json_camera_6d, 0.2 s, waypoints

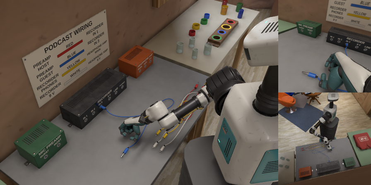R -55 222 1325, -23 91 33, -83 -37 42, 12, tips 17 28 107, 17 66 108, 6 44 74, -10 40 66, -22 39 59. Base. Camera 1106, 0 -74 -67
{"arm": {"position": [-0.055, 0.222, 1.325], "rotation": [-0.506, 0.178, -0.844, -0.830, -0.367, 0.420], "gripper": 0.012, "thumb": [0.017, 0.028, 0.107], "index": [0.017, 0.066, 0.108], "middle": [0.006, 0.044, 0.074], "ring": [-0.010, 0.040, 0.066], "little": [-0.022, 0.039, 0.059]}, "base": [0.000, 0.000, 0.000]}

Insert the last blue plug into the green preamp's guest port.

{"arm": {"position": [-0.046, 0.231, 1.322], "rotation": [-0.435, 0.201, -0.878, -0.876, -0.322, 0.360], "gripper": 0.012, "thumb": [0.017, 0.027, 0.107], "index": [0.017, 0.067, 0.108], "middle": [0.006, 0.044, 0.074], "ring": [-0.010, 0.040, 0.066], "little": [-0.021, 0.039, 0.060]}, "base": [0.000, 0.000, 0.000]}
